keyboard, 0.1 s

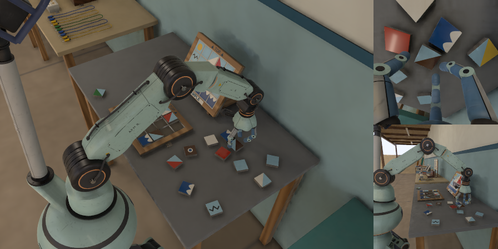R 235 1030 859, 0 100 -1, 79 0 61, 50, tips 0 -64 147, 15 9 147, -15 9 146. Base. Camera 1074, 1 74 67, 100 -1 0

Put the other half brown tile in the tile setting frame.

> f5 w1 x1
